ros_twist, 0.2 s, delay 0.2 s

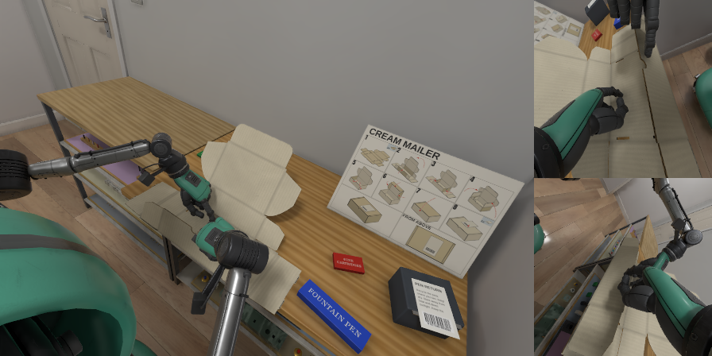R 387 -95 822, 44 3 -90, 2 100 4, 0, tips 33 78 94, 24 111 121, 6 40 64, -10 37 59, -22 37 55. L 461 75 777, -4 11 -99, -37 92 11, 0, tips 32 -78 95, 28 -113 120, 6 -40 64, -10 -37 58, -22 -38 55. Base. Camera 103 -331 1354, 70 36 -62, 55 -82 14

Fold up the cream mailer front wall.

right_twist: {linear: {x: -0.105, y: -0.076, z: -0.025}, angular: {x: -0.02, y: 0.03, z: 0.15}}
right_gripper: {position: 0.000}
right_thumb: {thumb_x: 0.000, thumb_y: 0.000, thumb_z: 0.000}
right_index: {index_x: 0.010, index_y: 0.005, index_z: -0.001}
right_middle: {middle_x: 0.000, middle_y: 0.000, middle_z: 0.000}
right_ring: {ring_x: 0.000, ring_y: 0.000, ring_z: 0.000}
right_little: {little_x: 0.000, little_y: 0.000, little_z: 0.000}
left_twist: {linear: {x: 0.000, y: 0.000, z: 0.000}, angular: {x: 0.00, y: 0.00, z: 0.00}}
left_gripper: {position: 0.000}
left_thumb: {thumb_x: 0.000, thumb_y: 0.000, thumb_z: 0.000}
left_index: {index_x: -0.001, index_y: 0.009, index_z: 0.001}
left_middle: {middle_x: 0.000, middle_y: 0.000, middle_z: 0.000}
left_ring: {ring_x: 0.000, ring_y: 0.000, ring_z: 0.000}
left_little: {little_x: 0.000, little_y: 0.000, little_z: 0.000}
cmd_vel: {linear: {x: 0.000, y: 0.000}, angular: {z: 0.00}}
